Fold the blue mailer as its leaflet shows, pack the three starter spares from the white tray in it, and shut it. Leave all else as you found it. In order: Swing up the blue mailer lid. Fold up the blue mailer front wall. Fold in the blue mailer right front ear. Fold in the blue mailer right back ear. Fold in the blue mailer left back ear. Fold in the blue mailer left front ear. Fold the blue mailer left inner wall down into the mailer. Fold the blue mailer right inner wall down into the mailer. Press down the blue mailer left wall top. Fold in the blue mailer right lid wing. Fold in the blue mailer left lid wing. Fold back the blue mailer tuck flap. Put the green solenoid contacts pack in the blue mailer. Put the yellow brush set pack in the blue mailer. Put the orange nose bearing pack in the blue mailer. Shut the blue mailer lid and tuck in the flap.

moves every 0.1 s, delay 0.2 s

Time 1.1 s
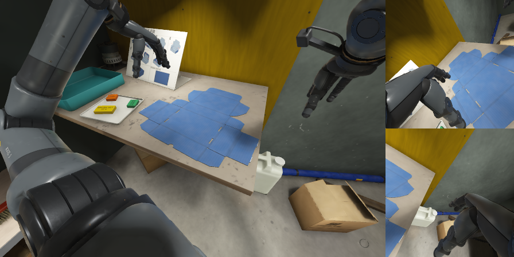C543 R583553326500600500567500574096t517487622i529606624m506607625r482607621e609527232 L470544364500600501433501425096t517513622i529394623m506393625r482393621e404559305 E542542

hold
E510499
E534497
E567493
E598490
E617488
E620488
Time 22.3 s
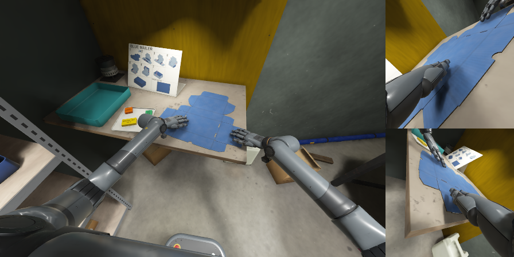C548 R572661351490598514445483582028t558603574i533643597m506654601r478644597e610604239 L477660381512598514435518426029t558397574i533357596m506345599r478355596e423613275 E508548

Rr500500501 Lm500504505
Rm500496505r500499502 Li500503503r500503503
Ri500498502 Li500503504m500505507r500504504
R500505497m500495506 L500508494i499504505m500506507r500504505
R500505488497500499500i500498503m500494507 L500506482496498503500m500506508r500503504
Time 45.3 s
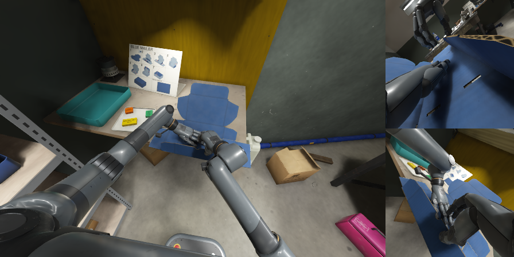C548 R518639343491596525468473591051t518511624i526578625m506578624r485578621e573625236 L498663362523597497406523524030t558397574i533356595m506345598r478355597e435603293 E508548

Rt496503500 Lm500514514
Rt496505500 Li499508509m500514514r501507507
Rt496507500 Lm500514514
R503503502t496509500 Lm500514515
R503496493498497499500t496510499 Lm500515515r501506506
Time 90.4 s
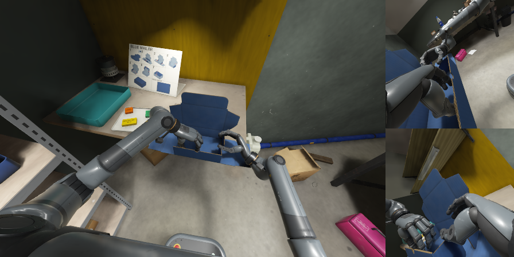C548 R537635344403513521514459590038t520522623i526576624m506577625r485579621e579624226 L500641341507600500400507503045t516483624i526422625m506422625r485421621e416607278 E508548

L487498525500499500500t501501500
L480496525500498500500
L477491519500497500500t500501500
L480478512500494500500
L483468507500491499500
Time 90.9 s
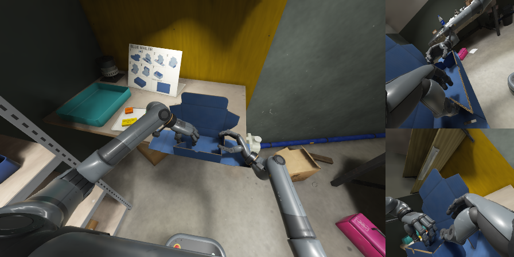C548 R537635344403513521514459590038t520522623i526576624m506577625r485578621e579624226 L492639350507600500400507500046t517484624i526422625m506422625r485421621e415604281 E508548

L479476500501491494500
L474490493502492488500
L471497491502493485500
L470498491502493485500
L471498491503492486500
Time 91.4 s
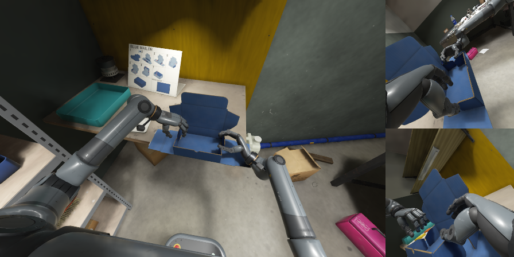C548 R537635344403513521514459590038t520522623i526576624m506577625r485578621e579625227 L479628349522597505404522485046t517484624i526422625m506422625r485421621e405604270 E508548

L472498491503492486500
L473498491502493485500
L473500491503494485500
L474509493504494485500
L476518495504496485500
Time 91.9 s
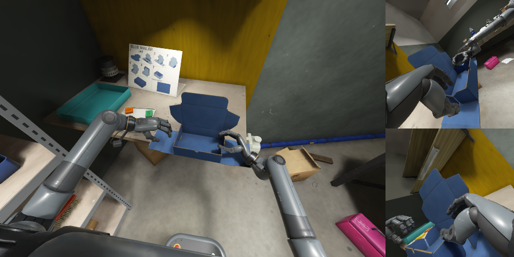C548 R537635344403513521514459590038t520522623i526576624m506577625r485578621e579624227 L466626344545588514415547475046t517484624i526422625m506422625r485421621e402609248 E508548

L478525496504497485500
L479529497505498485500
L479530497505498485500
L480528498505498486500
L489517499503499492500
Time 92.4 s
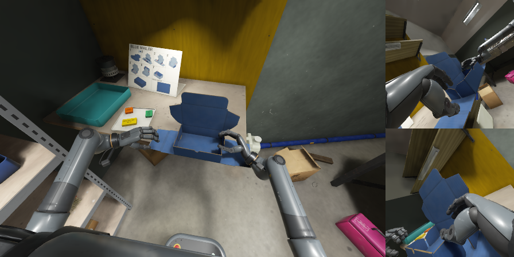C548 R537635344403513521514459590038t520522623i526576624m506577625r485578621e579624227 L453637341567570526435572476046t517484624i526422625m506422625r485421621e411617239 E508548

L498506500
L500501501499500500500
hold
hold
L504518502501499498500
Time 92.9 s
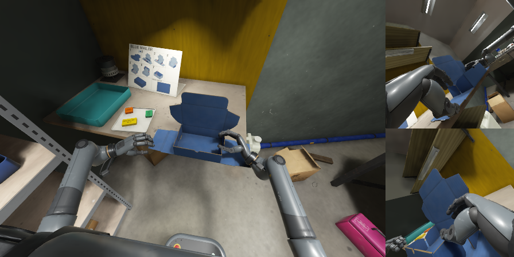C548 R537635344403513521514459590038t520522623i526576624m506577625r485578621e579624226 L449642341573561529443579477046t517484624i526422625m506422625r485421621e413618239 E508548

L507533504502498495500
L508525512
L508509520500499499500
L507501523
L507498521
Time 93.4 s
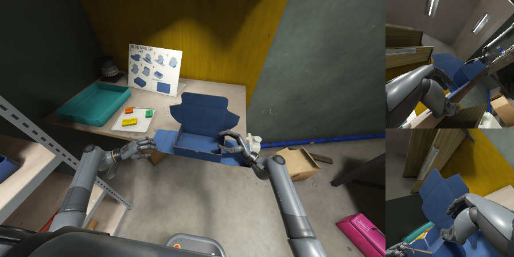C548 R537635344403513521514459590038t520522623i526576624m506577625r485579621e579624226 L452651344576557532447582478046t517484624i526422625m506422625r485421621e418620246 E508548

L505486514
L503472505
L504466500500502500500
L508466499500504500500
L513468501500507501500
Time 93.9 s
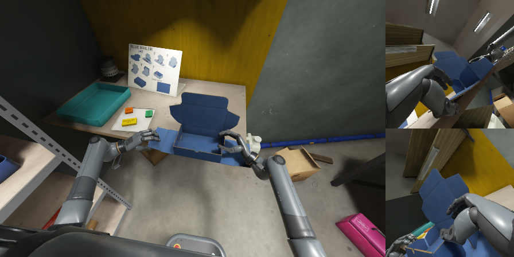C548 R537635344403513521514459590038t520522623i526576624m506577625r485579621e579625226 L454643351576557531447582478046t517485624i526422625m506422625r485421621e417619249 E508548

L517471501500509501500
L520473501500509501500
L524475501499509502500
L527478499499508503500e495495512
L529481498499507503500t500498500
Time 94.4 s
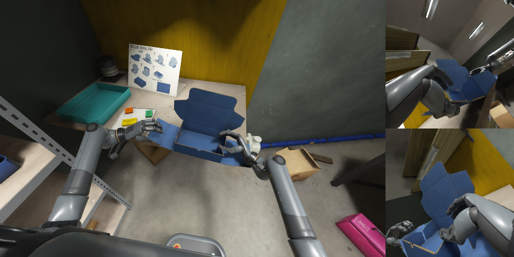C548 R537635344403513521514459590039t522521623i526576624m506577625r485579621e580624226 L463626350578559520443581485048t517486624i526422625m506422625r485421621e415617254 E508548

L531485497499506503500t500497500
L533488496499504503500
L535493495500502504500
L531497496500501504500t500497500
L504501502500500501500t500496500
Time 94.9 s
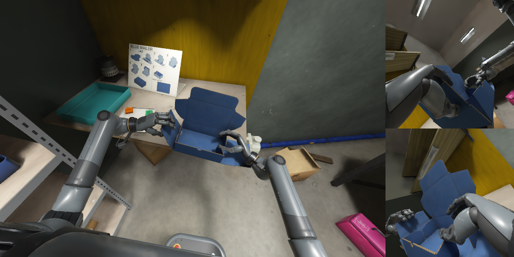C548 R537635344403513521514460590038t522522623i526576624m506577625r485579621e580624226 L482617347575565511435576491048t516486624i526422625m506422625r485421621e415616258 E508548

L476505508500500498500
L463509510500500497500t501497500
L463511510
L467515510500500499500
L469517510
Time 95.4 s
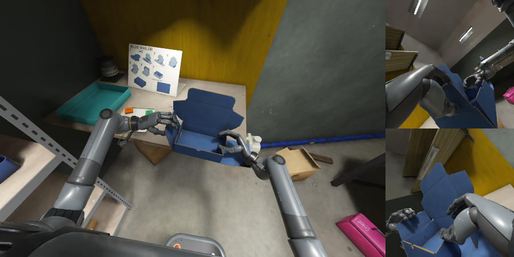C548 R537635344403513521514459590038t521522623i526576624m506577625r485579621e580624226 L474619350576564511436576491045t516484624i526422625m506422625r485421621e414615259 E508548

L466514509499501501500t500501500
L463509507499502502500t500502500
L462506505500502503500
L465505504500502503500
L480502503
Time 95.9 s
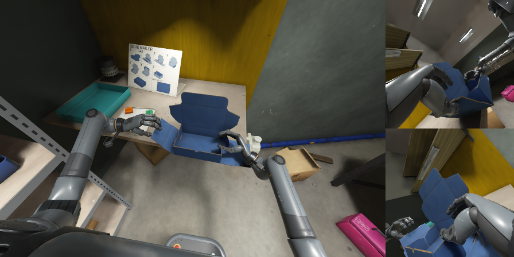C548 R537635344403513521514459590038t520522623i526576624m506577625r485579621e579624226 L454626354575565509435576492046t517484624i526422625m506422625r485421621e410611265 E508548

L494501501
Le496497500
hold
hold
R501506500499500503500 L489516506500502500500
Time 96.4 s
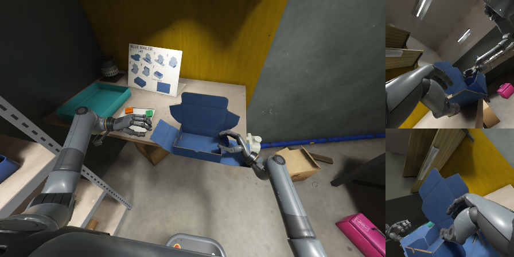C548 R537635344403513521514459590038t520522623i526576624m506577625r485579621e579624226 L447627354574567508434574493046t517485624i526422625m506422625r485421621e408608266 E508548

R502506499500500506500 L479531510500504500500
R501506500 L484534508
L496530503
L511522497500501501500
L523511496500501500500
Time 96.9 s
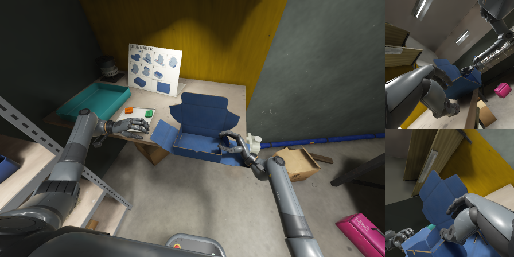C548 R537635344403508521516458590038t520522623i526576624m506577625r485579621e578625226 L441640357575566505434575495046t517485624i526422625m506422625r485421621e412605275 E508548

L529500498500503498500
L531491500500506497500
L532488501500508496500
L533488501500510496500
L534489503499511498500
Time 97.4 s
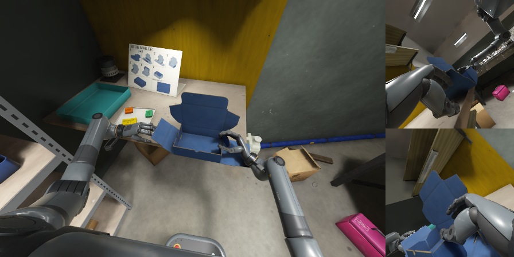C548 R537635344403508521516458590038t520522623i526576624m506577625r485579621e577625227 L456640356578563499437578501046t517485624i526422625m506422625r485421621e417608276 E508548

L534490504500512499500
L532490504500510500500
L530489503500507500500m500499500
L526489502
L522490501500501501500e502502499
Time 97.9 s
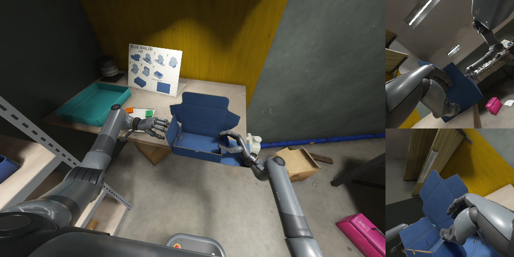C548 R537635344403508521516459590038t520522623i526576624m506577625r485579621e577625227 L472634356577561485440579512046t517485624i526422625m506422625r485421621e425606285 E508548

L519495501501500505500i500498500
L517501502502500510500
R500505500499500501500 L517504501503500514500i500496500
L515504501504499517500i500495501
L512505500504499519500
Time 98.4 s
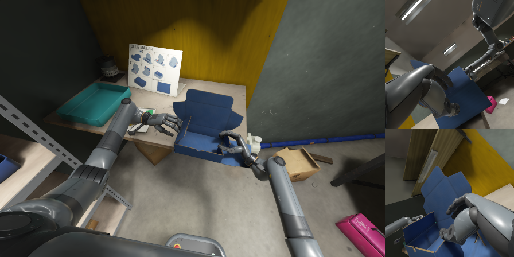C548 R537635344403508521516459590038t520522623i526576624m506577625r485579621e578625227 L482631357570569484432572515045t517485624i526424624m506422624r485421621e426607285 E508548

L510507500504500519500i500499500
L509510500504500519500i500501500m500498501
L507512499504500519500i500502500
L505515499504500518500i500501500
L503516500504500517500m500499501
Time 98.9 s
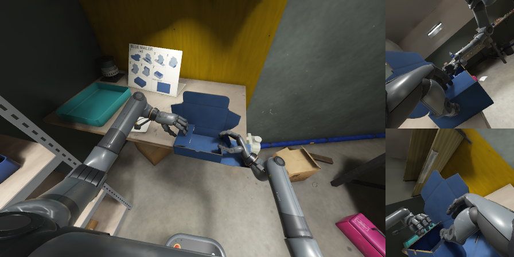C548 R537635344403507521516459590038t520522623i526576624m506577625r485579621e577625227 L487636357539592492411540520047t517485624i526421625m506421624r485421621e423606285 E508548

L501512501502500511500
hold
Li500501500m500501500
Lm500502500
L499502501500500501500t500497500m500501500r500503500
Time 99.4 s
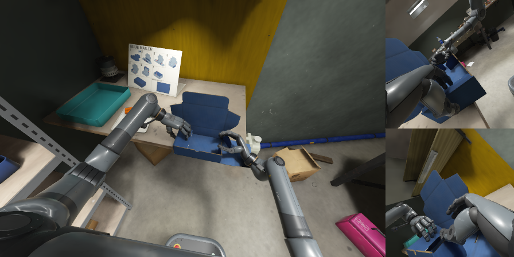C548 R537635344403507521517459590038t520522623i526576624m506577625r485579621e577625227 L487640357524597495405525521048t517485624i526421625m506420625r485421621e423605286 E508548

L500504502500500503500t500495500i500500499r500505500
L500506502501500504500i500500499r500505500
L501507502501501505500t500496500i500501500m500501499r500501500
L501507502501501506500t500496500i500500501r500499500
L501507503501501505500t500496500
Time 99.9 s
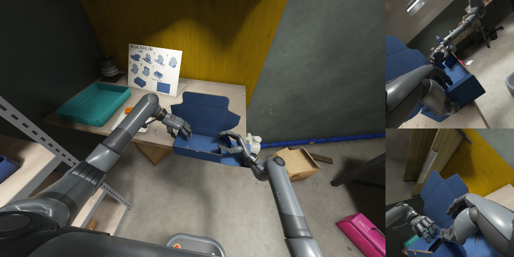C548 R537635344403507521517459590038t520522623i526576624m506577625r485579621e577625227 L487642357519598496404519522043t517480624i527421624m506420625r485424621e423604286 E508548

R500504500 L501507503501500505500t500496500
L500506502t500496500
L498505501500500501500t500500499
L497505501500500501500t500495499i500504499m500502500r500501500
L497504501
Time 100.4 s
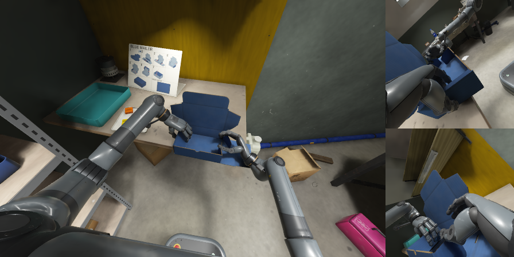C548 R537635344403507521517459590038t520522623i526576624m506577625r485579621e577625226 L487645358512599497403512522040t517476624i527420625m506421624r485423621e424604287 E508548

L497504501500500501500t500495499i500504499
L496504501t500496499i500504500m500502500r500501500
L496504502t500496499i500504500m500502500
L497504502500500501500t500496499i500505500m500502500r500502500
L499503501501500503500t501495499i500505499m500503499
